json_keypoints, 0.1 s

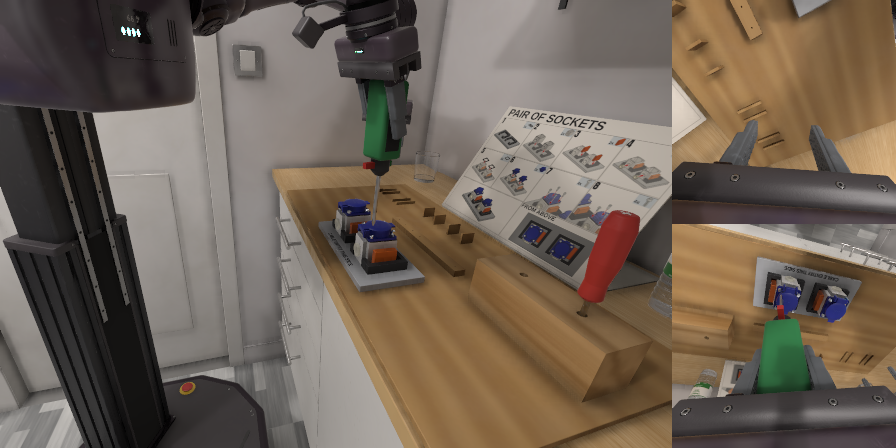R 483 26 253, 23 25 -94, -73 68 0, 42. L 464 355 152, 0 9 -100, -100 2 0, 60. Base. Camera 512 -476 317, -17 90 -41, 98 21 5
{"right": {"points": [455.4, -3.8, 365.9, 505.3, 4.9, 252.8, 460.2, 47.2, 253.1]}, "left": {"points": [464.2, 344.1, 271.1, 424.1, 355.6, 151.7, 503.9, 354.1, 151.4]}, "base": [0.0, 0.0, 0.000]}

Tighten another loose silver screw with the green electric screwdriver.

{"right": {"points": [457.1, 18.1, 368.7, 504.5, 24.2, 255.6, 471.4, 64.2, 255.8]}, "left": {"points": [464.1, 344.6, 270.8, 424.0, 356.0, 151.4, 503.9, 354.6, 151.1]}, "base": [-0.1, 0.0, 0.000]}
